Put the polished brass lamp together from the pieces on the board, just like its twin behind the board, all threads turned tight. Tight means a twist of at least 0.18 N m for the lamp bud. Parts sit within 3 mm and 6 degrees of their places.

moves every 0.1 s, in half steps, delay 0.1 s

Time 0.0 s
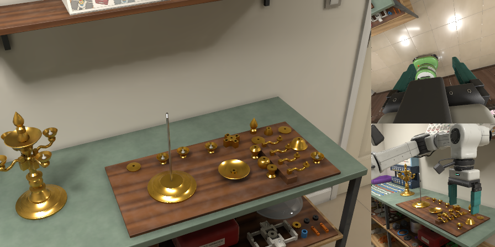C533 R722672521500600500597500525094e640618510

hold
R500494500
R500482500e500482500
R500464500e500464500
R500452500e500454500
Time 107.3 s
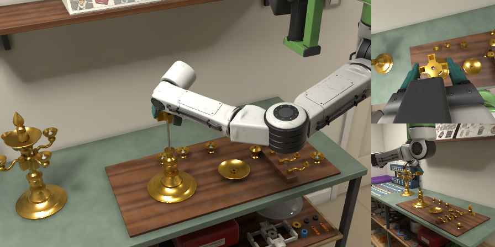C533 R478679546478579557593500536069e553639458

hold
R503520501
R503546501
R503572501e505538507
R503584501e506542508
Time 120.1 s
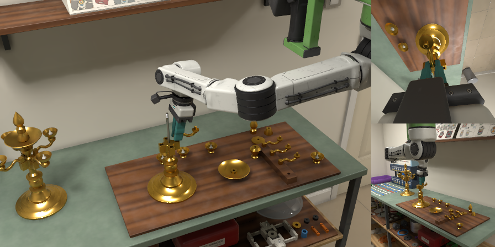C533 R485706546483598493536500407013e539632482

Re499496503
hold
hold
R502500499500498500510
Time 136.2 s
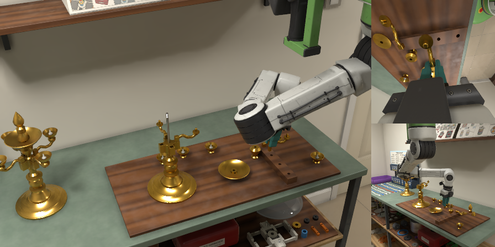C533 R566729563481598492540501408013e543659489

R455492387498484501500
R453490387500482500500
R447490390500474500500
R442488392499464498500
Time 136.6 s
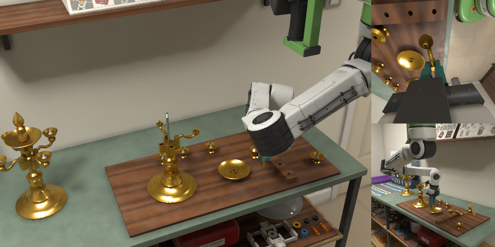C533 R556727539482598489552500414013e552649463

R437486396499456498500
R430484401500446500500
R426484405500438500500
R423482411500432500500
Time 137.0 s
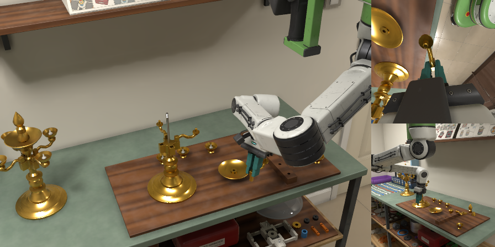C533 R542724517488598484578500438013e564642447

R421480416500426500500
R423480424500424500500
R426482431500424500500
R427482440499424503500
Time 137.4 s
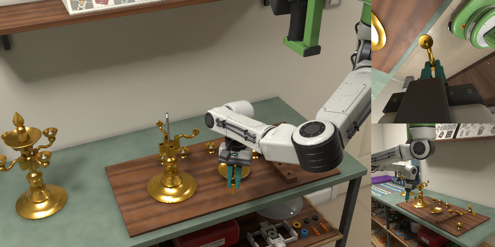C533 R525721500498598480599499487013e569642443

R427482446499422503500
R429480454500422500500
R430478462500424500500
R430478473501424502500
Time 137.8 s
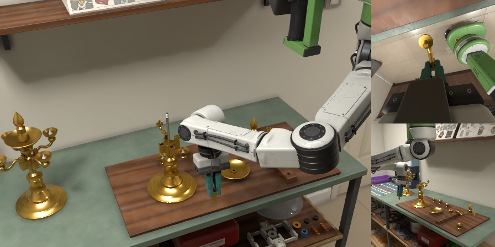C533 R510717489510598482590499544013e565644447

R430476484501424502500
R430472499499424503500e455494543
R430468519499424503500e449486550
R431466542499426503500e447486559
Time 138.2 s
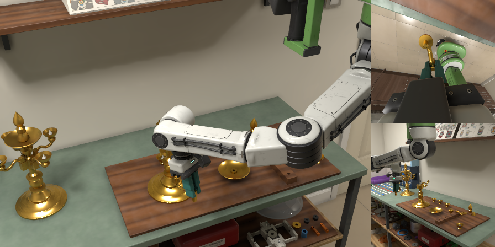C533 R495711487517598490552500585013e556643456

R435462568501428502500e444488569
R445462592501436502500e448486572
R458464607499450503500
R467464613499460503500
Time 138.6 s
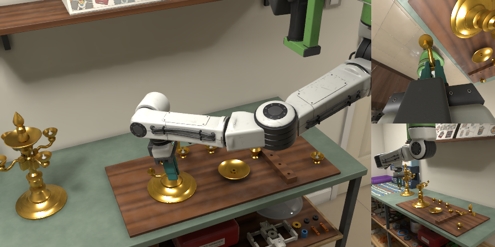C533 R482704503519598499505500600013e545641471

R470464615500462500500
R472468614500464500500
R472470614501466502500e469480580
R477482601501472502500
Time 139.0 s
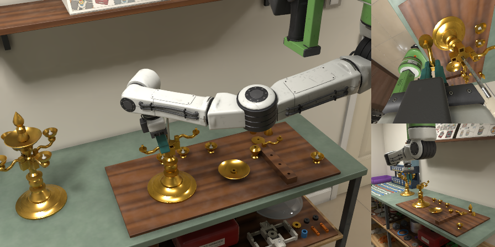C533 R476697527518598504478501597013e537638488

R482502577501478502500
R489518546501486502500
R495518519
R500512504500498500500
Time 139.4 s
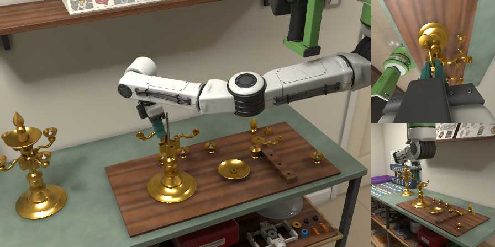C533 R472698541517598506464500593013e535638498

hold
hold
hold
hold
hold
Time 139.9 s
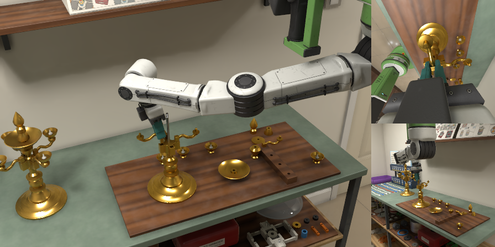C533 R472699541517598506464500593013e535638498

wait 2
R500500500
R501504502500502500500
R501508502
R500510500
R500510500
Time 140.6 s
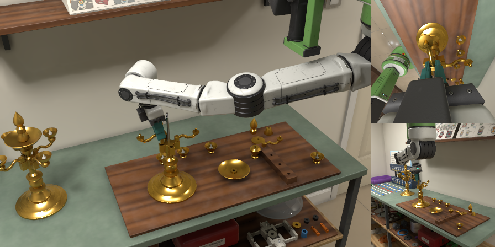C533 R472700541517598506464500593013e535639499

R500510500
R500508500
hold
hold
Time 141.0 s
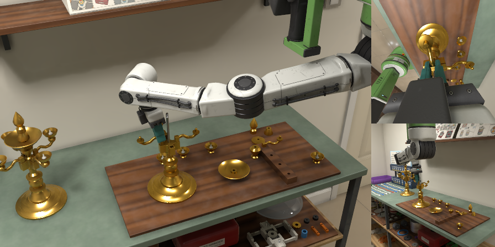C533 R472702541517598506464500593013e535640499

hold
R500510500
R500520500
R500520500
R500512500
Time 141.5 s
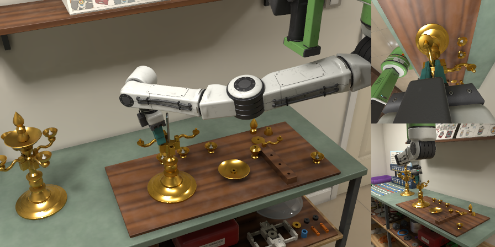C533 R472705541517598506464500593013e535642500

R501506502
hold
hold
R500500500500500500510
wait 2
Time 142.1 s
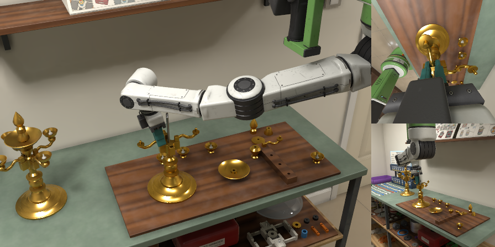C533 R472706541517598506464501593013e535642500

hold
hold
hold
hold
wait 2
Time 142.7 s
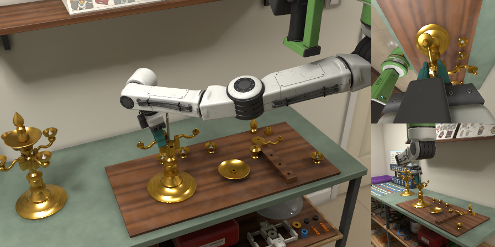C533 R472706542517598506464500593023e535642500

hold
Re504512500
Re506522504
Re507526506
Re505522507
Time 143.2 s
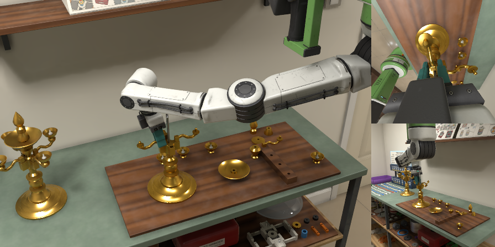C533 R472706542517598506464500593023e536646501

Re505520507
R500498500e506520508
Re506522510
Re507524512
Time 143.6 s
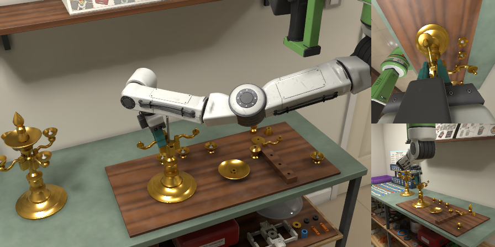C533 R472706542517598506464500593023e537650503

R500500500500500500500e507524512
Re507524512
hold
Re505510507
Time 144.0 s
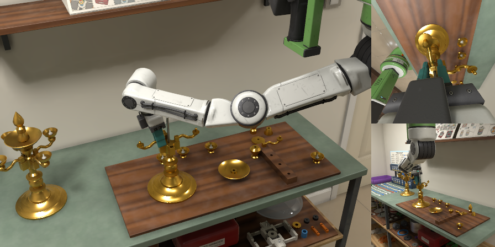C533 R472706542517598507464500593023e538655505

hold
hold
hold
R502472499
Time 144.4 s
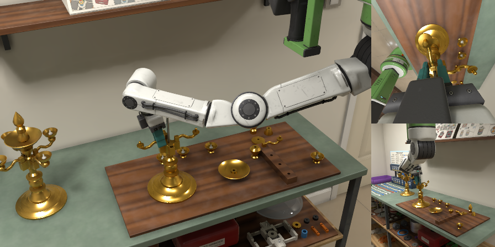C533 R472706542517598507464500593023e539655506

R502446499500504500500
R502446504500518500500
R501466508500534500500
R501480513500548500500
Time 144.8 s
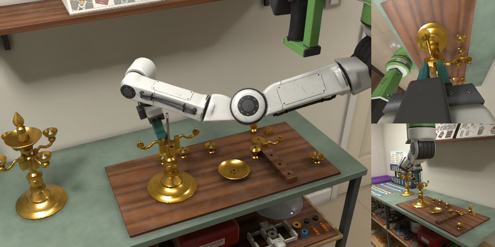C533 R472697542518598504477500597023e537651506

R499486513500558500500
R500492515499564498500
R498494516499568498500
R498496516500570500500
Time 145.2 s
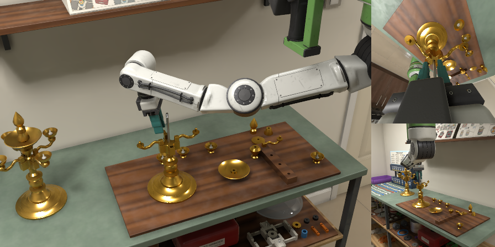C533 R472695546519598496522500598023e535646511

R496494517500574500500
R497494519500576500500
R497494519500578500500
R497494519500578500500
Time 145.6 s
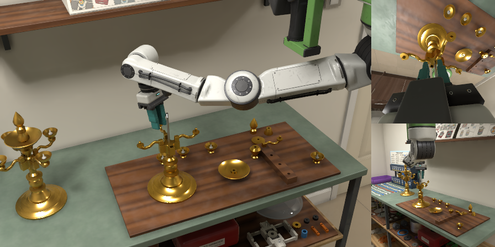C533 R471694549514598487570500571023e535644515

R498494520500580500500e497492503
R501496523500580500500
R506498526500578500500
R515500531500578500500
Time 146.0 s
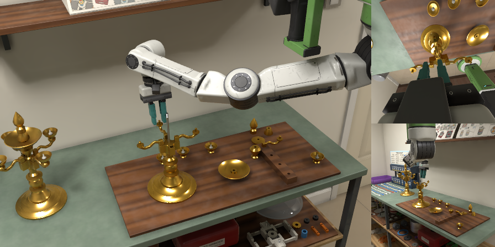C533 R472693554504598481598500520023e535644515

R525502533500578500500
R540508539500578500500
R557514548498576501500e509528475
R579520554498564501500e505512470
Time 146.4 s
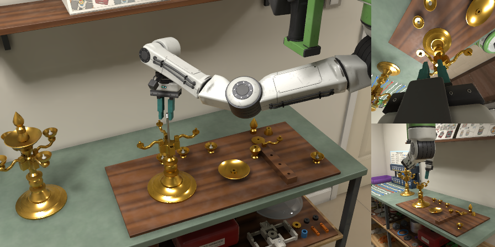C533 R480695563492598482593500464023e536650510

R597524555500550500500e500494470
R609528552501532497500e496480476
R611532547501516497500e499492492
R612534544499506498500e500500504
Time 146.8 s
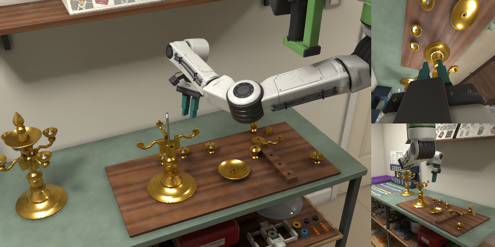C533 R501701574487598484580500440023e536648505

R612536544501504497500e501508513
R611538542502506499500e504520520
R610542541500508500500e504518524
R609546537500514500500e502510530
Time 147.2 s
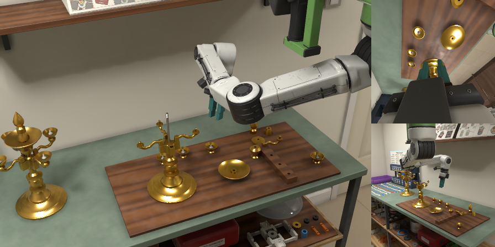C533 R525709583486598485576500435023e537651509

R607552533499520498500e506520534
R606558529499526498500e510534535
R603564528500532500500e513536536
R599570524500538500500
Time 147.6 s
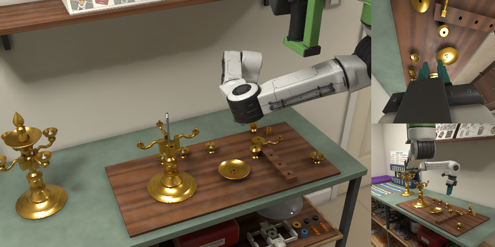C533 R548722589484598487563500422023e539657517

R593570520500540500500
R581562516500536500500
R564550512500530500500
R542532506499520498500
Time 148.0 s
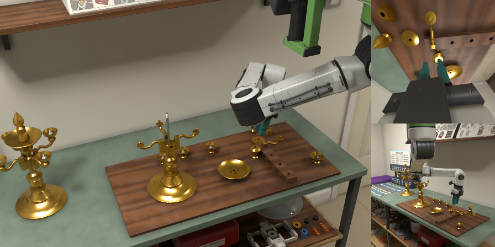C533 R565735593481598491540500409023e542663524

R521516504502510499500
R507506501502504499500
hold
R500498500
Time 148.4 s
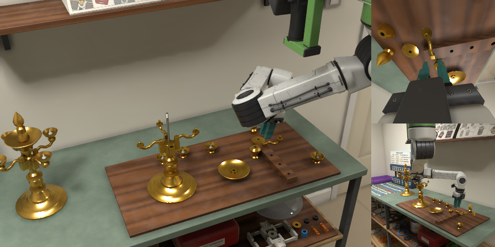C533 R568737593481598493536500407023e543665524

R500498500
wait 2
R500528500
R500556500
R502556499
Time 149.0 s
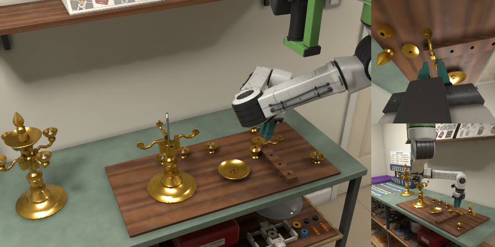C533 R567741593481598493536500407023e544667524

R500540500
R500520500
hold
hold
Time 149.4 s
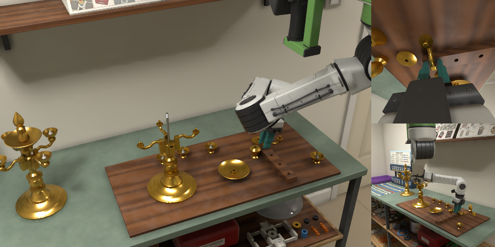C533 R568749593481598493536500407023e546670525

hold
R500500500498500501477
hold
hold
hold
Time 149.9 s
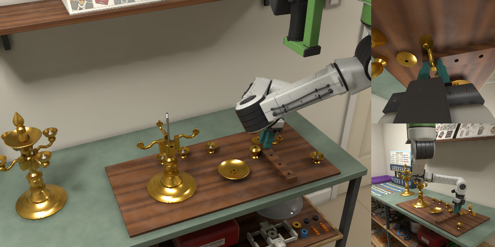C533 R568749593480598492536499407022e546670525

hold
hold
R500494500
R500470500
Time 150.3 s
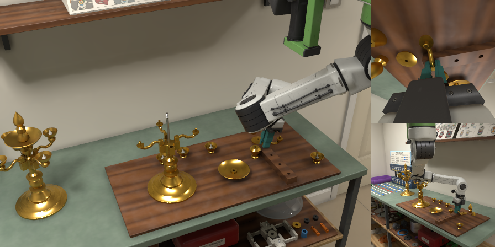C533 R568748593480598492536499407013e546670525

R500444496502498499500
R499442477502484499500
R499454455500468500500
R498466429499450498500
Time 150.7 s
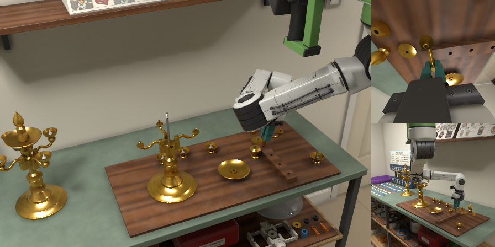C533 R567738589482598491546500411013e543667520

R497472410499438498500
R494472398500428500500e506502406
R496472393498422501500e503484403
R496474391497420499500e500466402
